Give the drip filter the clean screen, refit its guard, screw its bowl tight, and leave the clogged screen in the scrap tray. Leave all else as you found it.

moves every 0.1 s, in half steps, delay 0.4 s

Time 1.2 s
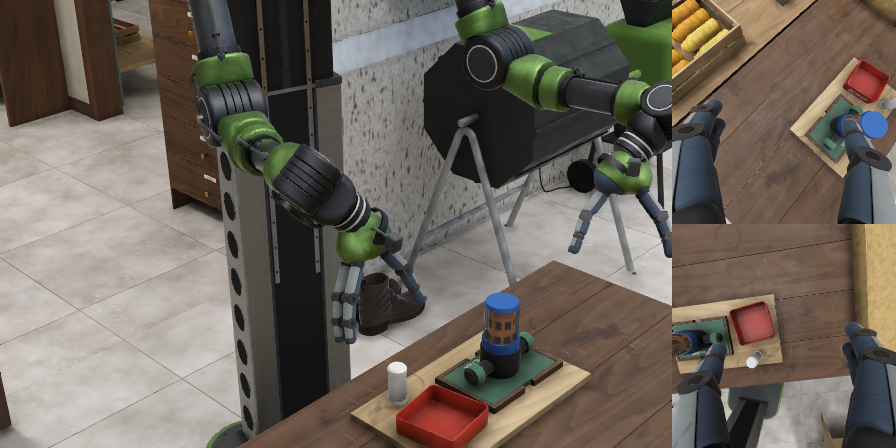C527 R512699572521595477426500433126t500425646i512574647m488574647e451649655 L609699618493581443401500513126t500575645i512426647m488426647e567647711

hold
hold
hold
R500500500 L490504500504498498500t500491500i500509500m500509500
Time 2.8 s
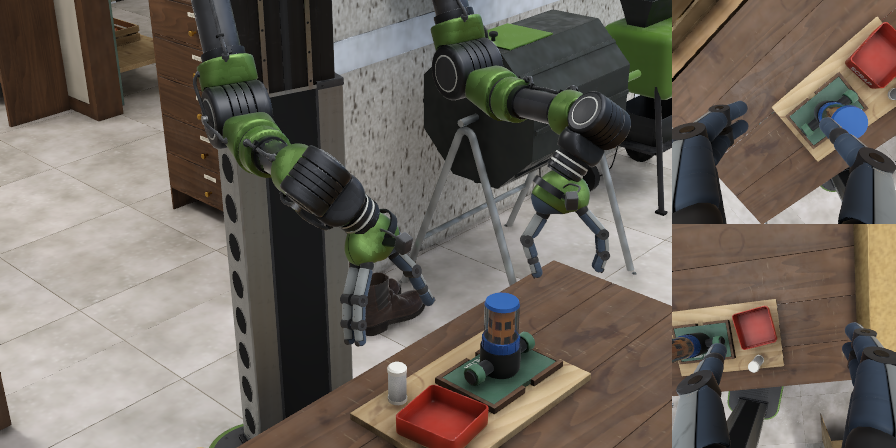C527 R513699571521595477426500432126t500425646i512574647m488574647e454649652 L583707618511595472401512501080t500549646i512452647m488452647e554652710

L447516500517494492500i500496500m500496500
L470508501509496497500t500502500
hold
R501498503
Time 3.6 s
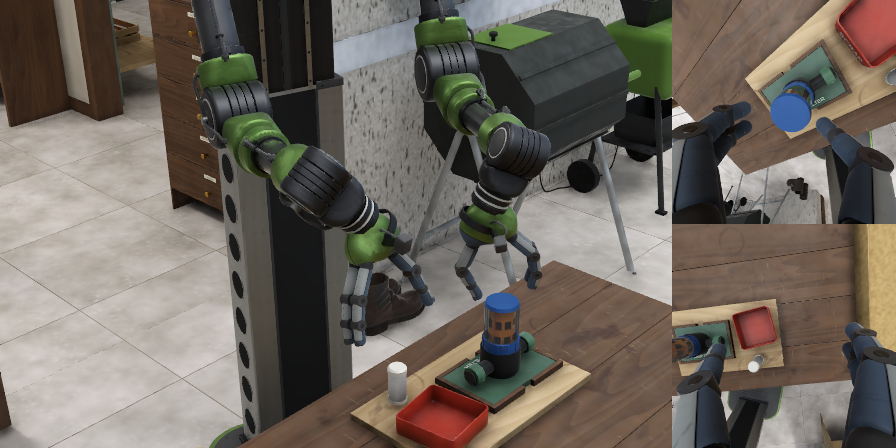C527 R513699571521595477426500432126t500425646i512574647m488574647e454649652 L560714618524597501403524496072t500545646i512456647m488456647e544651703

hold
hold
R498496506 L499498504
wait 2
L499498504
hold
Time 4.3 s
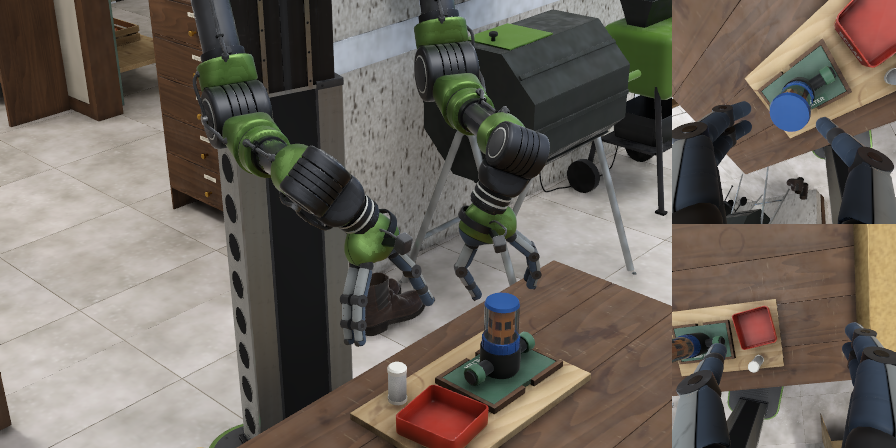C527 R513699571521595477426500432126t500425646i512574647m488574647e454649652 L560714618524597501403524496072t500545646i512456647m488456647e544651703

hold
hold
L501502503500504500500
R501498503 L501508503500508500500
L499520504500518500500
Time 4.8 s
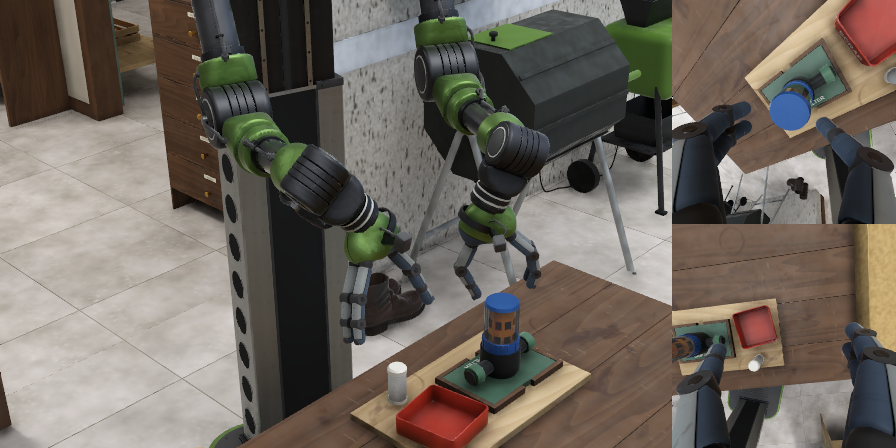C527 R513698571521595477426500432126t500425646i512574647m488574647e454650652 L560714619524597501403524496072t500545646i512456647m488456647e544651703

L499530504500526500500
L500540507500534500500
L500546507500538500500
L499546509500540500500
L500542507500536500500
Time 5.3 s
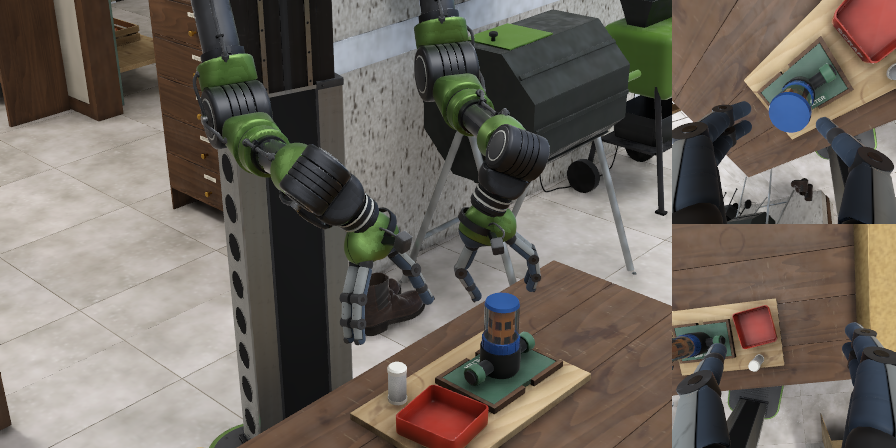C527 R513698572521595477426500432126t500425646i512574647m488574647e454650652 L560716619524597500403524502072t500545646i512456647m488456647e544651703

L498532506500528500500
L499522504500526500500
L501510506498546499500t500495500i500504500m500504500
L501504506498574499500t500498500i500502500m500502500
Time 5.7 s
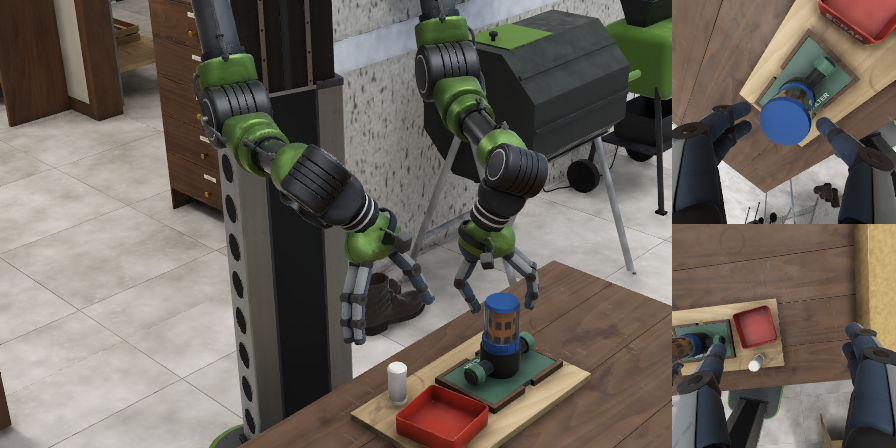C527 R513698571521595477426500432126t500425646i512574647m488574647e454650652 L560724620524597495406524522072t500545646i512456647m488456647e544651702

L503500507500602500500t500493500i500506500m500506500
L503498507500620500500t500501500i500499500m500499500
L505498506502630501500i500499500m500499500
L505498506502634501500
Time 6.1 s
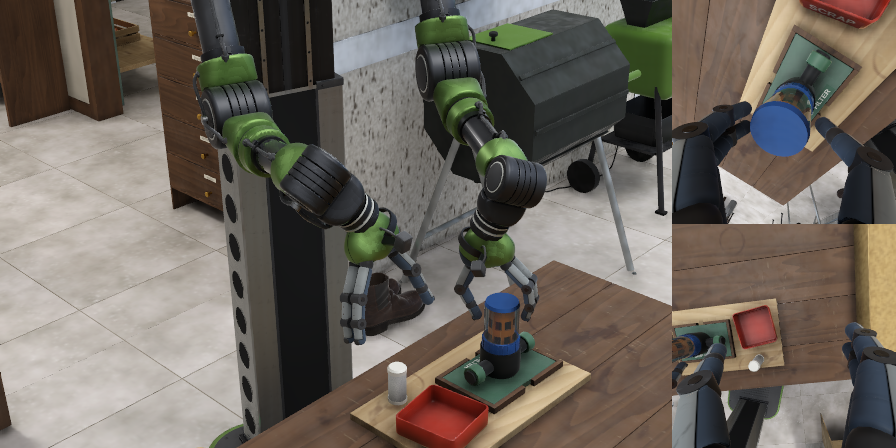C527 R513698571521595477426500432126t500425646i512574647m488574647e454650652 L560727620522597490412524541068t500543646i512458647m488458647e544650701

L504498505502636501500
L504498505500636500500
L503498502501636498500
L503500502501636498500
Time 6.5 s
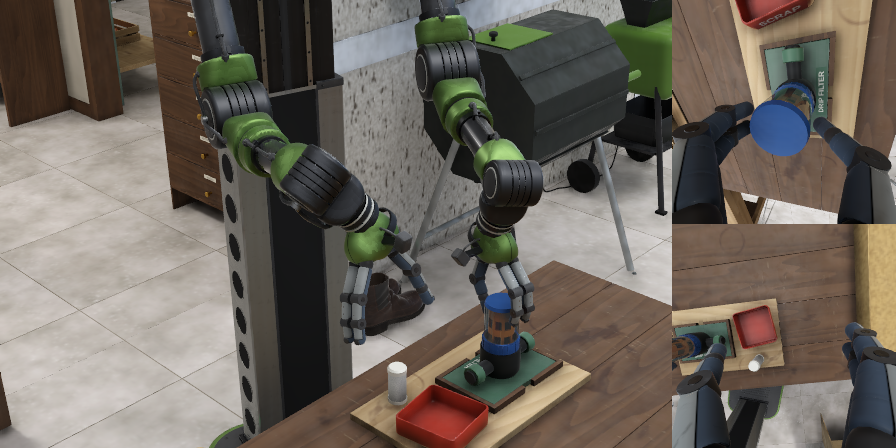C527 R513698572521595477426500432126t500425646i512574647m488574647e454650652 L561728620511597478457525587067t500542646i512459647m488459647e544650700

L504500501501636498500
L504500501501636498500
L503498499501636498500
L501498498501636498500
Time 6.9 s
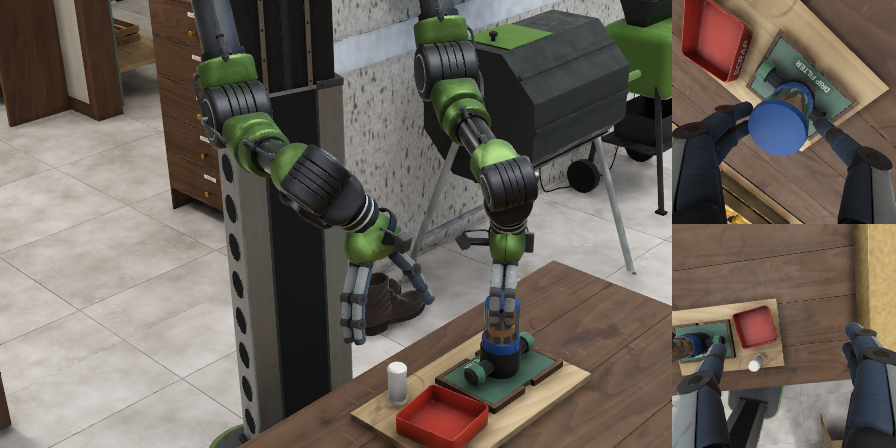C527 R513698571521595477426500432126t500425646i512574647m488574647e454650652 L561728620492597476530525592068t500543646i512458647m488458647e543650700

L501498498500636500500
L501498498500636500500
L501498498500636500500
L499498497498636499500
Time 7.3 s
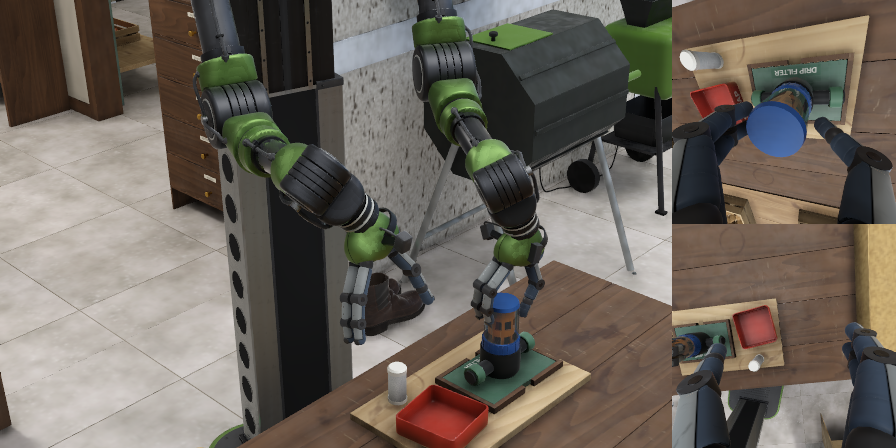C527 R513698572521595477426500432126t500425646i512574647m488574647e454650652 L562728620478597489586524545068t500543646i512458647m488458647e542650701

L498498496498636499500
L497498498498630499500
L498498499498608499500
L498498499498580499500t500496500i500504500m500504500
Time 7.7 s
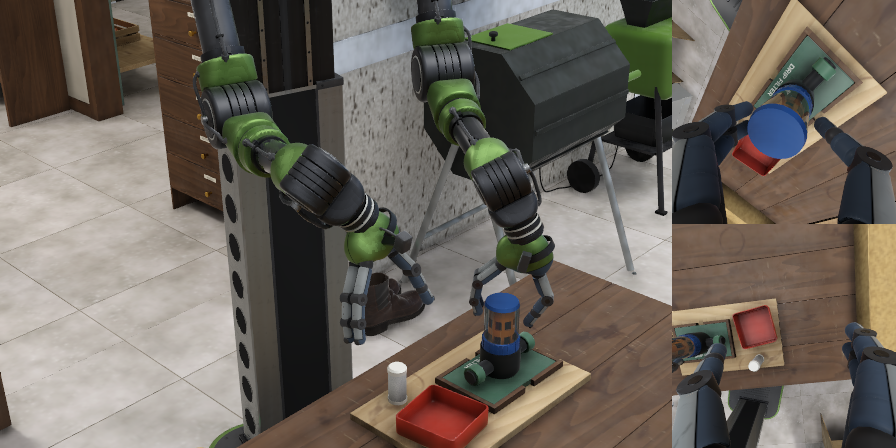C527 R513698572521595477426500432126t500425646i512574647m488574647e454650652 L561728619476597508593525472068t500543646i512458647m488458647e542651703

L500500500498548499500t500488500i500512500m500512500
L499500502500524500500t500488500i500512500m500512500
L501500503500510500500t500488500i500512500m500503500
Lt500493498i500505499m500506499
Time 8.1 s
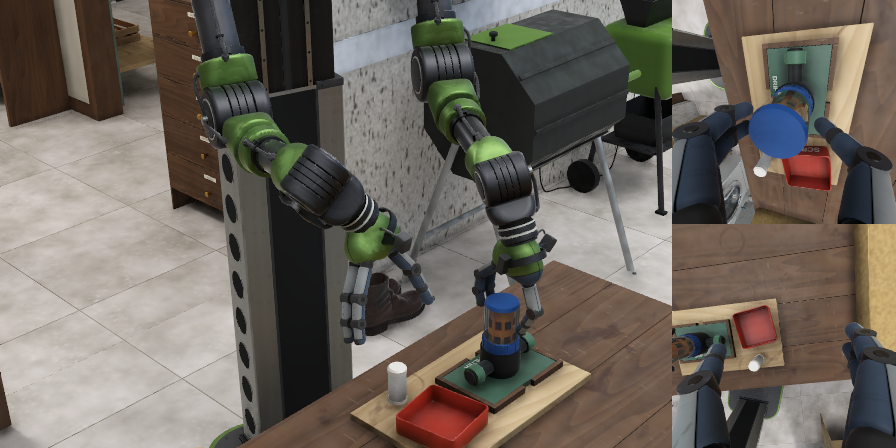C527 R513698572521595477426500432126t500425646i512574647m488574647e454650652 L561728619487597521553525419068t500543646i512458647m488458647e542652705

Lt500480493i500515496m500517496
Lt500469487i500525492m500527492
L501498503t500469487i500526492m500528492
Lt500467488i500528492m500530492
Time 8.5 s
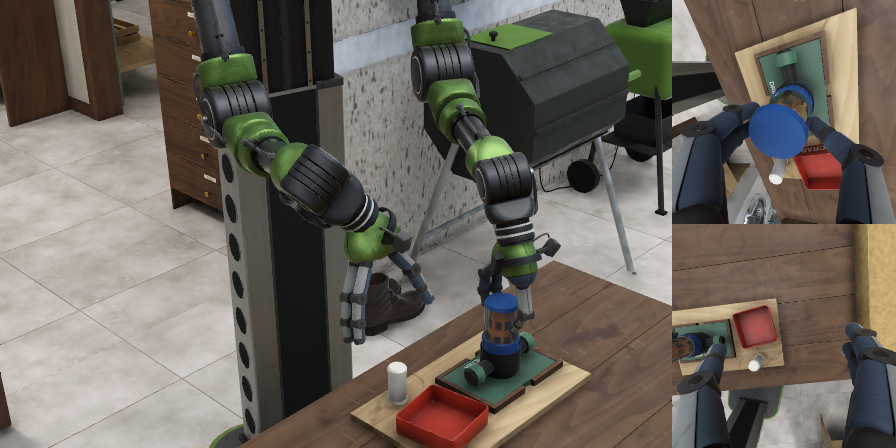C527 R513698572521595477426500432126t500425646i512574647m488574647e454650652 L561728619491597522540524411052t500534646i512466647m488464647e542652705

hold
hold
L501494503
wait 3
L502494504500478500500
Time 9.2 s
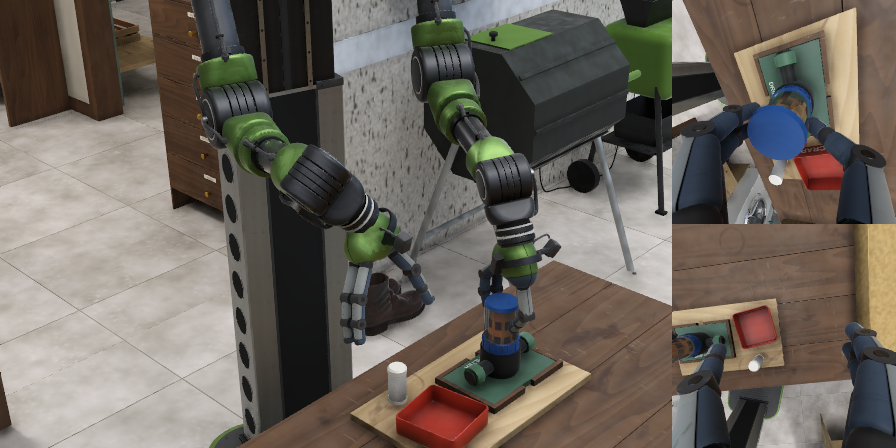C527 R513698571521595477426500432126t500425646i512574647m488574647e454650652 L561728619491597522540524411049t500532644i512467646m488465646e542652706

L502494504500452500500
L503494507500420500500
L503494509500396500500
L503494509500380500500
L502494511500374500500
L502494511500372500500
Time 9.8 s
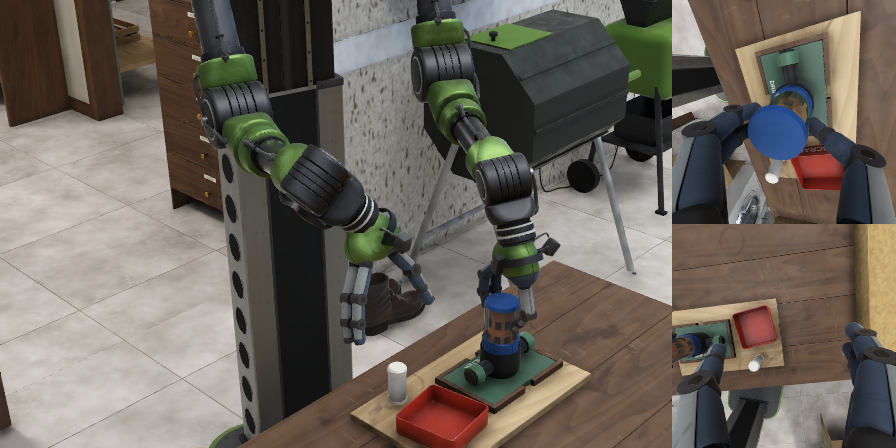C527 R513698571521595477426500432126t500425646i512574647m488574647e454650652 L561728619488597521548524416049t500532644i512467646m488465646e542653706

L501494513501372498500
L499494512501372498500
L498494513502374501500
L496494512502374501500
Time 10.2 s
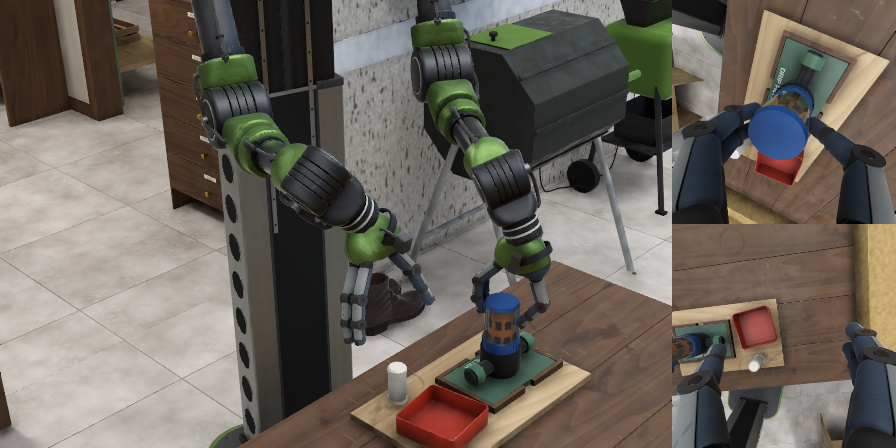C527 R513698571521595477426500432126t500425646i512574647m488574647e454650652 L561728620478597510588524459049t500533644i512468646m488465646e542652705

L495494511502374501500
L493494510502372501500
L493494510500372500500
L492494509502372501500
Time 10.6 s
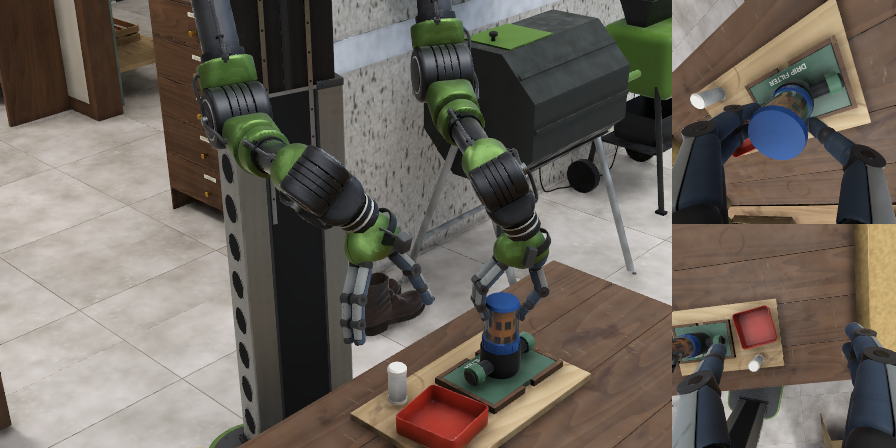C527 R513698571521595477426500432126t500425646i512574647m488574647e453650652 L561728620477597493593524527049t500533644i512468646m488465647e542652704

L492494509501374503500
L491494506501374503500
L492494504499374502500
L491494503499372502500
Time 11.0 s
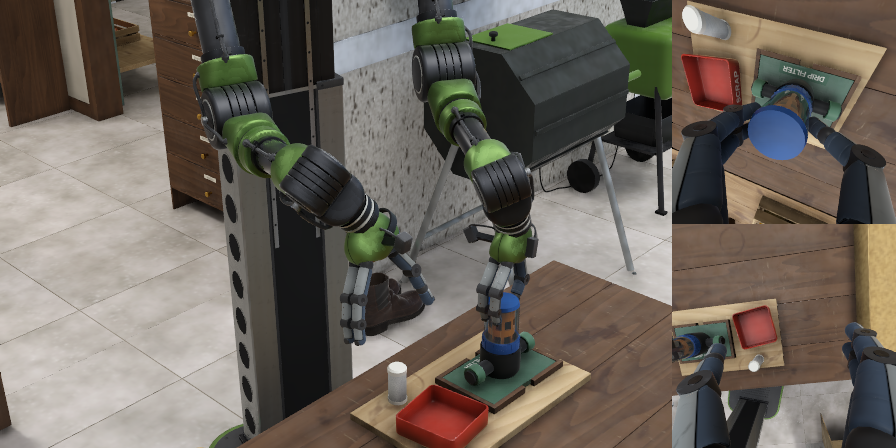C527 R513698571521595477426500432126t500425646i512574647m488574647e454650652 L560728620488597479552524582049t500532644i512467646m488465647e542651702

L492494502499372502500
L493494500499372502500
L493496500499372502500
L494496498498372503500
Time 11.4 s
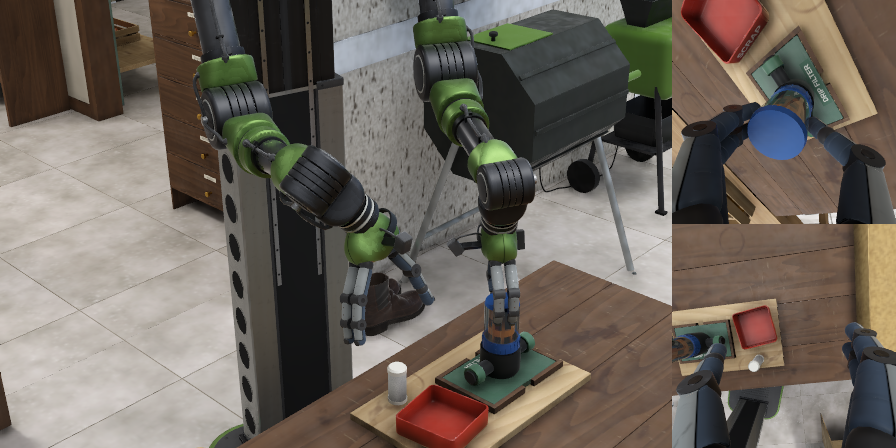C527 R513698571521595477426500432126t500425646i512574647m488574647e453650652 L560728620505597476485525596049t500532644i512467647m488465647e543650700

L495496497498372503500
L497496498498372503500
L498496496497372501500
L499496497497372501500
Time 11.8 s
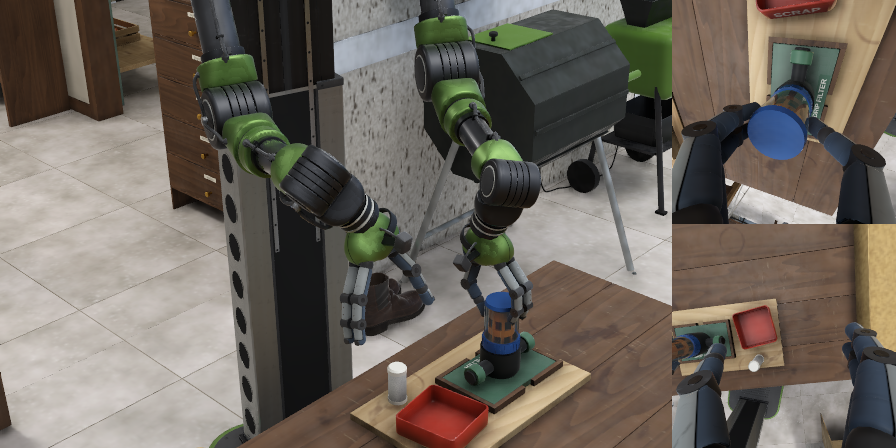C527 R513698571521595477426500432126t500425646i512574647m488574647e453650652 L559727620520597485426525562049t500532644i512467647m488465647e543650700

L501496498497372501500
L502496497497372501500
L504496498498372499500
L506496499498372499500
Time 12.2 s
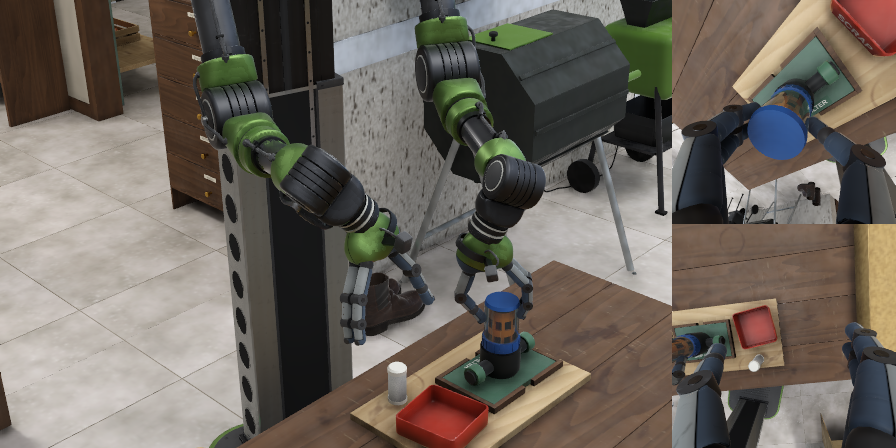C527 R513698571521595477426500432126t500425646i512574647m488574647e454650652 L560727619525597502403525497049t500532644i512467647m488465647e544650702

L504496501498376499500
L504496501498388499500
L503496502498406499500t500475492i500521494m500523494
L503496502498438499500t500491499i500507499m500508499
